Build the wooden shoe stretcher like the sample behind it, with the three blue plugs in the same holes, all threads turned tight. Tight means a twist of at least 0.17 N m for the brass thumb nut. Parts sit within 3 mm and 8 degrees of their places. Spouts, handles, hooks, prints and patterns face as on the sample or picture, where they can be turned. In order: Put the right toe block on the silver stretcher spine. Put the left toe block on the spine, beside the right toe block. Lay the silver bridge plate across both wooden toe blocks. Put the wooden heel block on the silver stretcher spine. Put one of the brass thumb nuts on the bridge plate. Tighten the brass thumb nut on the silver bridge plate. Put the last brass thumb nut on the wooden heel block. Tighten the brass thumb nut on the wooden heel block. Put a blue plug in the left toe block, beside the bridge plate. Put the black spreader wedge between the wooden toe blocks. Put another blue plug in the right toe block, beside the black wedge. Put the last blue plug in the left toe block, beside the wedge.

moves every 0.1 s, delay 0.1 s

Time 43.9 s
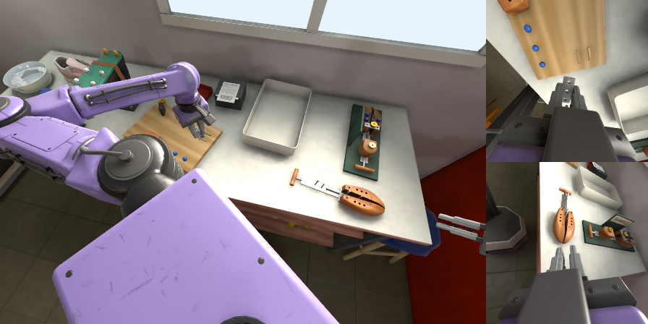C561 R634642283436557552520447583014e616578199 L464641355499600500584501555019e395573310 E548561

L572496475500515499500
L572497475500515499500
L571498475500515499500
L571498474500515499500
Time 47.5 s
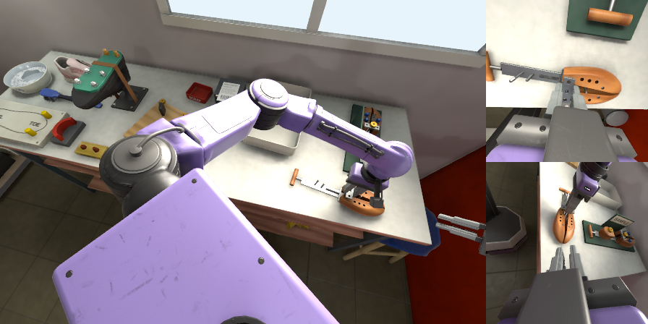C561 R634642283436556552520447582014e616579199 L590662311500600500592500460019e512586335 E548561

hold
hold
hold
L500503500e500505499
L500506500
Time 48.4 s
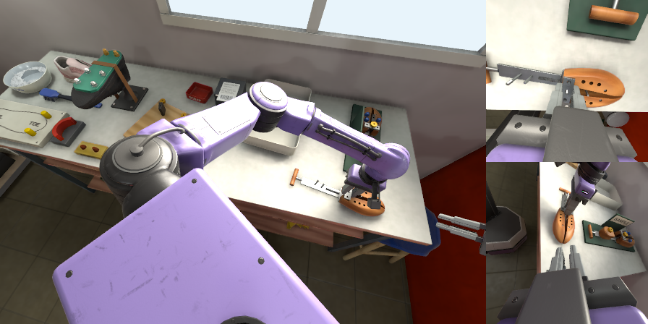C561 R634642283436556552520447582014e616579199 L589664311500600500592500460019e512587334 E548561

hold
hold
L500503500500500500510
L500503500500500500509
hold
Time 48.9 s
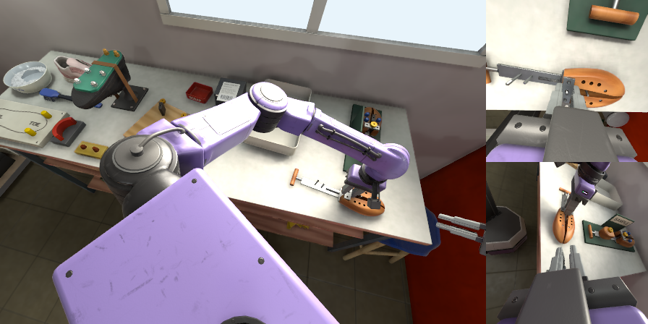C561 R635642283436557552520447582014e616579199 L589664312500600500592500460030e512588334 E548561

hold
L500496500
L500485500
L493474502500502500500e492487511
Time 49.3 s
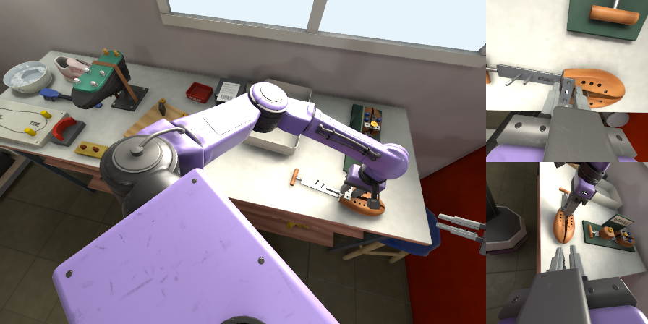C561 R634642283436556552520447582014e616579199 L589664312500600500592500460028e512588334 E548561

L479466506500505500500e482483521
L462466512500509500500e467483531
L447471517500513500500e453484537
R499500501 L436478520500516500500e442486538
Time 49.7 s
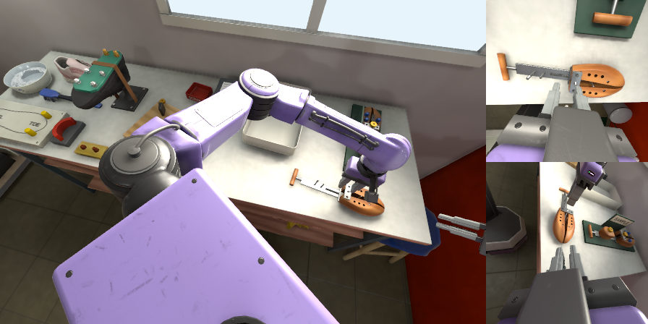C561 R634642283436556552520447582014e616579199 L583654314500600500589500455028e507583340 E548561

R499500501 L431483521500518501500e438488534
L429486521500518501500e434490529
R500500499 L428489521500518501500e432493523
L428491521500518501539e427495518
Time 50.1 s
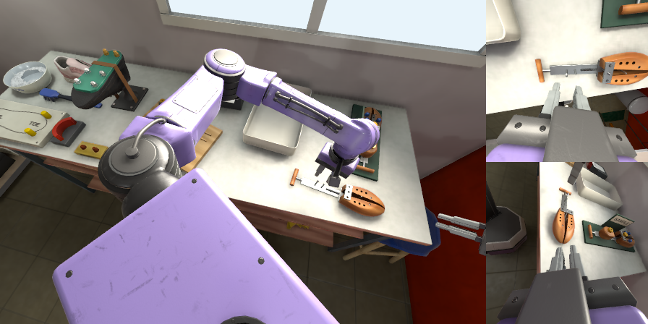C561 R634642283436556552520447583014e616579199 L562649320501600500579499439028e488579351 E548561

L427493521500518501500e424496512
L427494521500518501500e424496505
L427495521500519501500e423495498
L427495521500519501500e420495491
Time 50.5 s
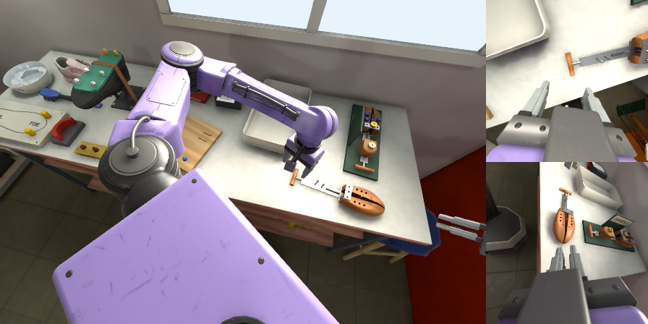C561 R634642283436556552520447582014e616579198 L539646327501600500566500425067e464577356 E548561

L427496521500519501500
L427497521500518501500
L428498521500518501500
L428498521500518501500
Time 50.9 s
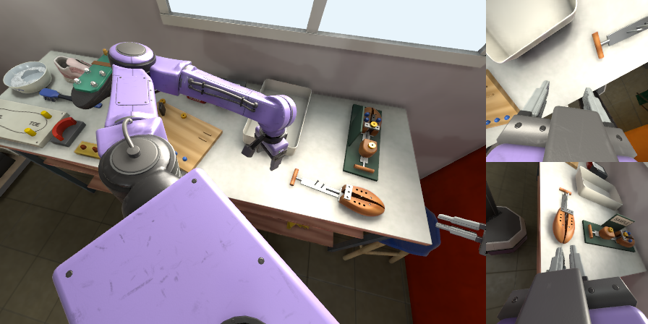C561 R634642283436556552520447583014e616579199 L517645334501600500550500413067e438575352 E548561

L428498521500518501500
L427499521500518501500
L427500521500518501500
L427500521500518501500
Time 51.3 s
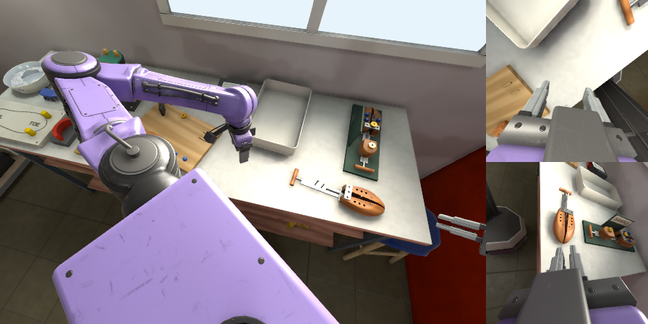C561 R634642283436556552520447582014e616579199 L494644341501600500532500405067e414571338 E548561

L427501521500519501500
L427501522500518501500e463489435
L427501522500518501500
L427502522500518501500
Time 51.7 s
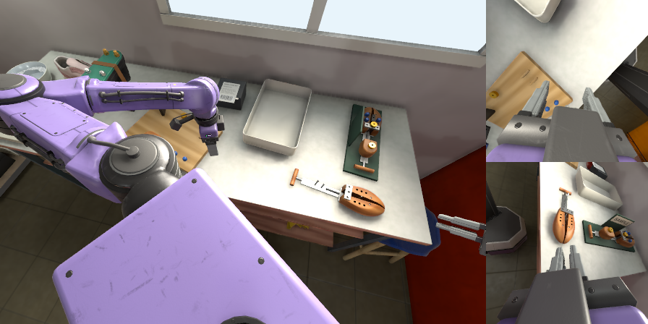C561 R634642283436556552520447582014e616579199 L471644348501600500512500401067e398568318 E548561

L428503521500518501500
L428504521500518501500
L428504521500518501500
L428505522500518500500
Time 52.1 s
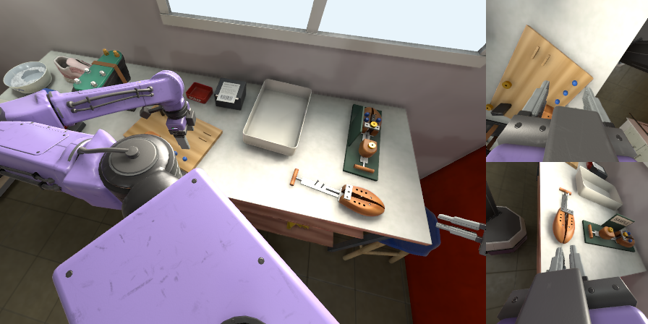C561 R634642283436556552520447582014e616579199 L449645355500600500493500400067e392567300 E548561

L428506522500519500500e495512470
L430508521500519500500
L431511520500518501500
L440514517500517501500
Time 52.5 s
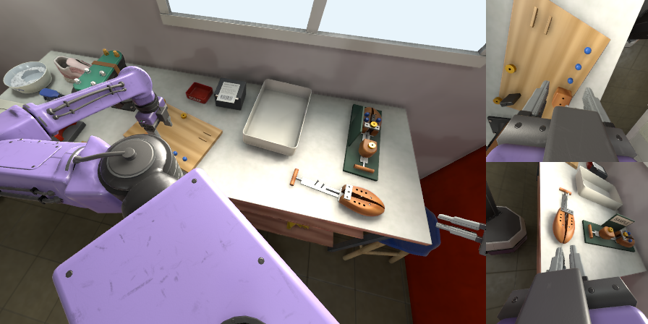C561 R634642283436556552520447582014e616579199 L426647362501600500473500404067e390570290 E548561

L453516514501515501500
L470514509501511500500
R500500500 L484509505
hold
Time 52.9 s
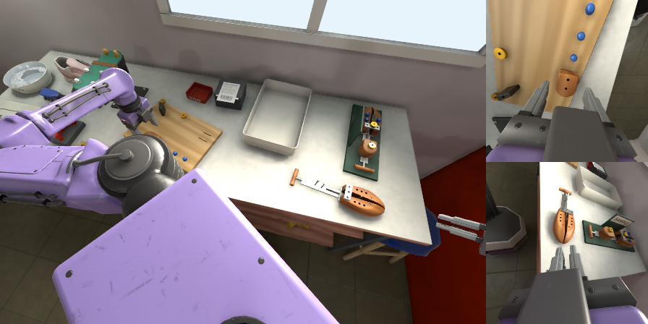C561 R635642283436557552520447583014e616579198 L412652366501600500458500409067e390573288 E548561

L498501501500501501500
hold
hold
L501512500
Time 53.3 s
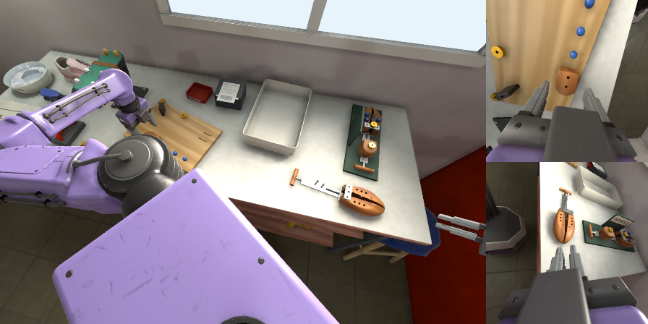C561 R634642283436556552520447582014e616579199 L410653366500600500457500410067e390574288 E548561

L501523500
L501530500e501503510
L500529500e501501510
L499523499
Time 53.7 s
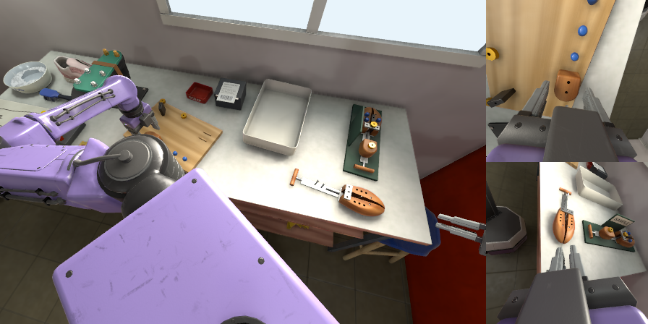C561 R634642283436557552520447582014e616579199 L411659366500600500457500410067e390575290 E548561

L500516499
L500509499
L500505500
hold
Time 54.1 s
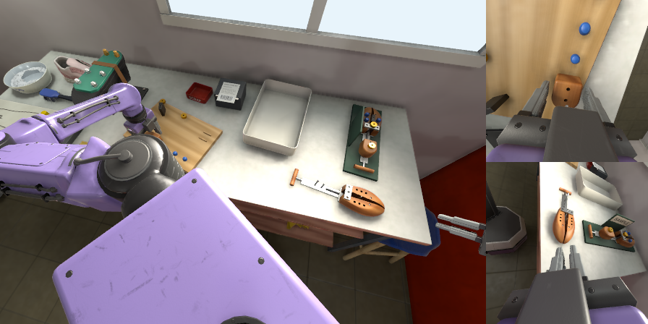C561 R634643283436557552520447582014e616579199 L411665366500600500457500410067e390576292 E548561

hold
L500500500
L500500500500500500460
L500500500500500500460
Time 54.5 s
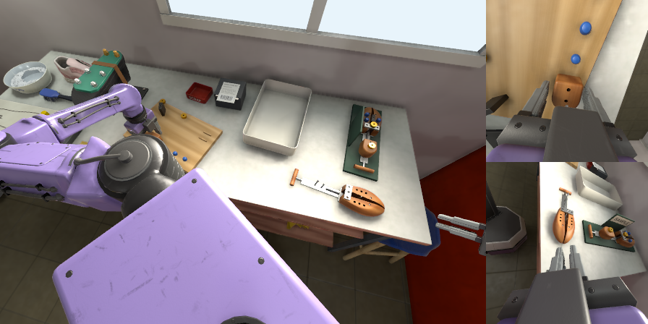C561 R634643283436557552520447583014e616579199 L411665366500600500457500410065e390576292 E548561

L500500500500500500460
L500500500500500500490
L500500500500500500490
L500500500500500500490
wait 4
L500487500
L500473500
L500457500
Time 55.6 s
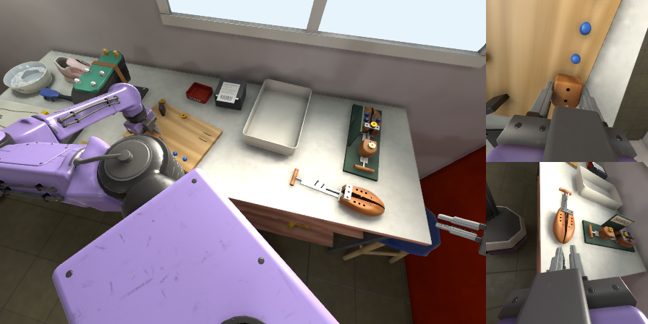C561 R634643283436557552520447583014e616579198 L411663366500600500457500410052e390576292 E548561

L500448499e498483487
L500450499
L500459499
L500475500
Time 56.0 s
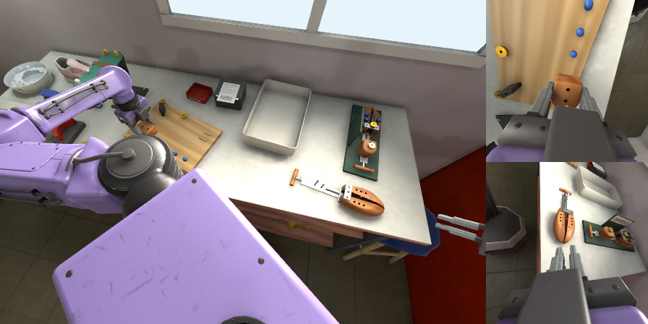C561 R634643283436556552520447582014e616579199 L411649366500600500457500410052e390571289 E548561

L500487500
hold
hold
hold
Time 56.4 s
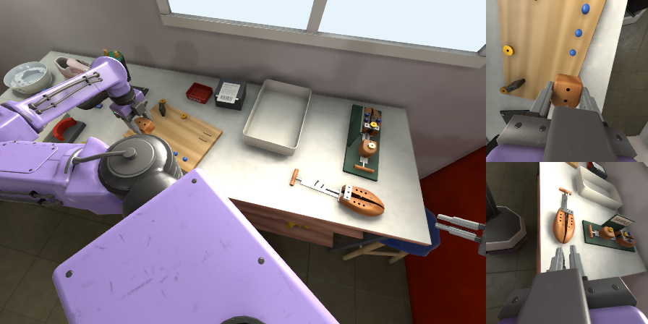C561 R634643283436557552520447583014e616579199 L411644366500600500457500410052e390568287 E548561

hold
R499500501 L500500500 B500500498
R499500503500499500500 L502500501500501500500 B500500495
R498500505 L505500503 B500500491
R498500507 L508500504500502500500 B500500486
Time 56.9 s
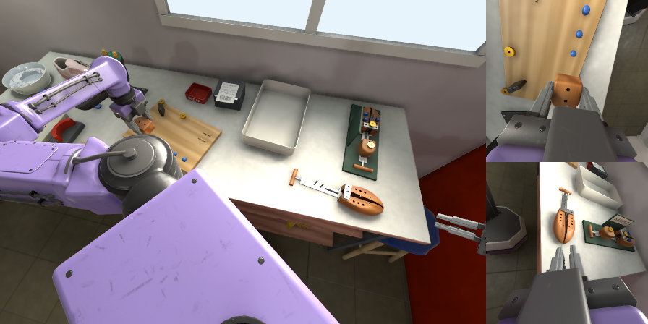C561 R634643283436557552520447583014e616579199 L411644366500600500457500410052e390568287 E548561

R497500509500498500500 L511500506500502500500 B500500482
R495500512 L512500506500503500500 B500500480
R493500515500497500500 L510499505 B500500480
R492500518500496500500 L507500504 B500500480
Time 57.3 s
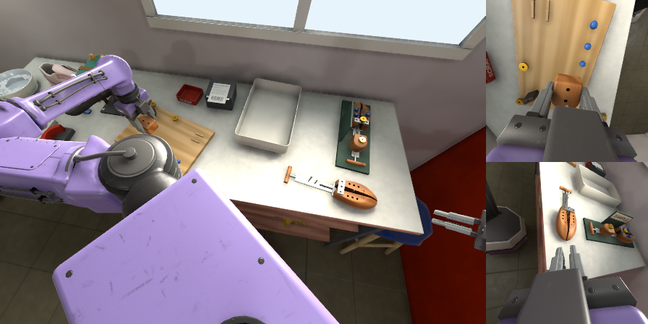C561 R633643286435557550518447583014e616579203 L414644368500600500454500411052e389568289 E548561

R491500521500495500500 B500500481
R490500521500495500500 L501500500 B500500483
R490500521500496500500 L497500498 B500500486
R490500519500496500500 L494499497500499500500 B500500490
